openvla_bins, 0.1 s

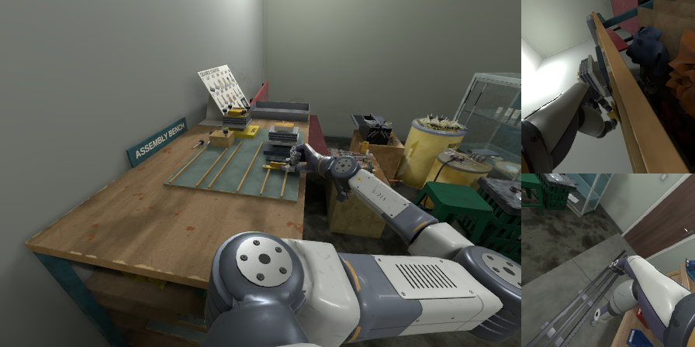R 570 250 130, 0 85 52, 99 -6 10, 96, tips 15 -12 123, 21 106 124, 4 106 125, -13 107 122, -28 104 102. L 82 -30 728, -91 12 39, -25 60 -76, 7, tips 15 -31 124, 15 -63 125, 7 -43 73, -10 -40 65, -21 -39 58. Base. Head 83 31. Camera 391, 0 -85 -52

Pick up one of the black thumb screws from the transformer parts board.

128 128 128 128 128 128 255 128 128 128 128 128 128 128 128 128 128 128 128 128 128 128 128 127 127 128 128 127 22 128 131 128 128 126 128 128 128 128 128 128 128 128 128 128 128 128 128 128 128
